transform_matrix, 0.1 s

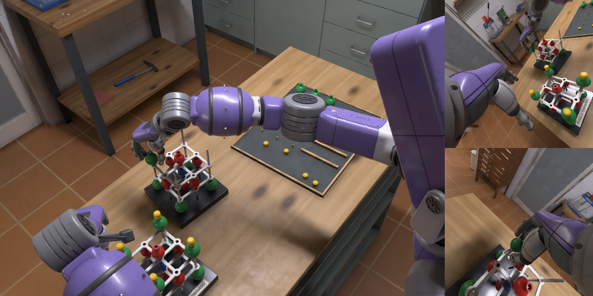R 733 -189 163, 0 0 -100, 99 -13 0, 43, tips 15 18 124, 24 76 125, 7 76 125, -10 40 66. L 645 132 277, 0 0 -100, -62 79 0, 96, tips 15 12 123, 21 -106 124, 4 -106 125, -13 -107 122. Base. Camera 246 419 978, 28 -63 -73, -93 -35 -6
right matrix: 0.130 0.992 -0.004 0.733 0.992 -0.130 0.004 -0.189 0.004 -0.005 -1.000 0.163; gripper: 0.043; thumb: 0.015 0.018 0.124; index: 0.024 0.076 0.125; middle: 0.007 0.076 0.125; ring: -0.010 0.040 0.066
left matrix: -0.787 -0.617 0.000 0.645 -0.617 0.787 0.001 0.132 -0.001 0.000 -1.000 0.277; gripper: 0.096; thumb: 0.015 0.012 0.123; index: 0.021 -0.106 0.124; middle: 0.004 -0.106 0.125; ring: -0.013 -0.107 0.122
base: 0.000 0.000 0.000

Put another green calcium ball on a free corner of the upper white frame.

right matrix: 0.130 0.992 -0.004 0.733 0.992 -0.130 0.004 -0.189 0.004 -0.005 -1.000 0.168; gripper: 0.046; thumb: 0.015 0.016 0.124; index: 0.024 0.078 0.125; middle: 0.007 0.078 0.125; ring: -0.010 0.040 0.065
